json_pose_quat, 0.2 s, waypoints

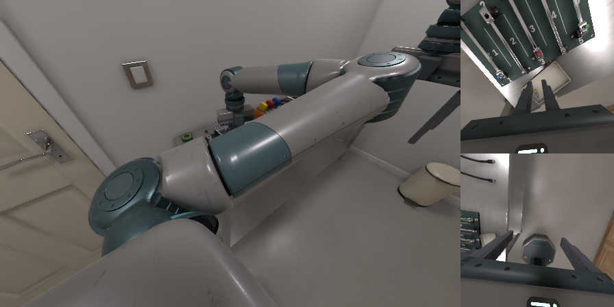R 628 111 293, 0 0 -100, 0 -100 0, 128. L 414 443 96, -2 -12 -99, 94 -35 3, 24. Camera 105 68 517, 43 59 -69, 81 -59 0
{"right": {"position": [0.628, 0.111, 0.293], "rotation": [0.001, 1.000, -0.001, -0.001], "gripper": 0.128}, "left": {"position": [0.414, 0.443, 0.096], "rotation": [0.045, 0.819, 0.570, -0.043], "gripper": 0.024}}

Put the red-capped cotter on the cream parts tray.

{"right": {"position": [0.628, 0.111, 0.294], "rotation": [0.000, 1.000, -0.001, -0.001]}, "left": {"position": [0.432, 0.470, 0.100], "rotation": [-0.016, 0.832, 0.553, 0.041]}}
